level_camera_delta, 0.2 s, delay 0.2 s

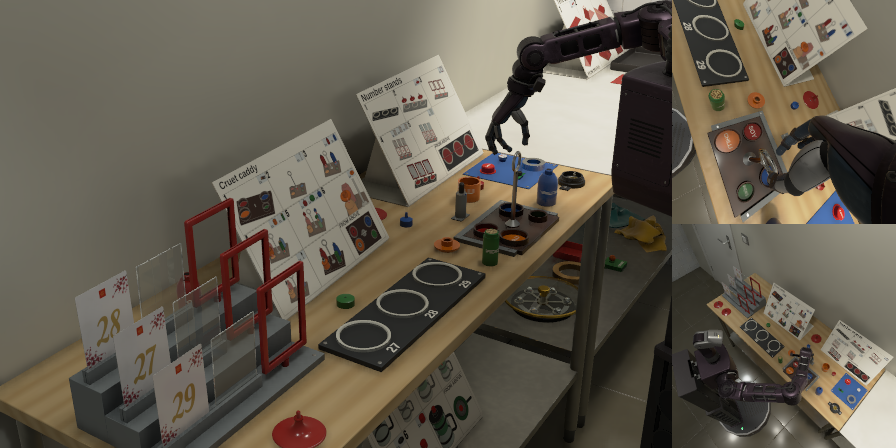R 384 713 1902, 37 93 -5, -92 38 11, 39, tips 12 22 104, 18 57 105, 3 89 105, -11 90 102, -24 87 86. Base. Camera 926, -1 43 90, 100 2 0

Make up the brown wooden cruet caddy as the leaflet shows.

R499500499500396501501t500500500i500500500m500500500r500500500l500501499 B500500500
